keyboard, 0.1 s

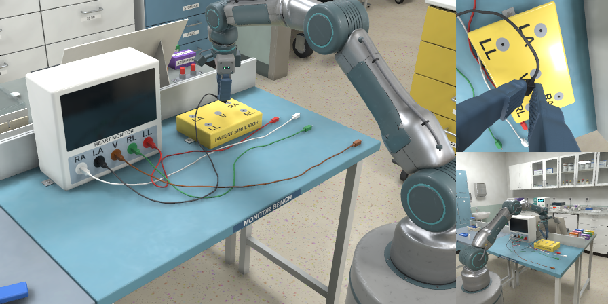R 8 692 1504, 2 99 14, -13 -14 98, 10. Base. Camera 805, 1 50 86, 100 -3 0

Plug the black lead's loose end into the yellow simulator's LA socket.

> a6 r2 s1 e1 j4 x10
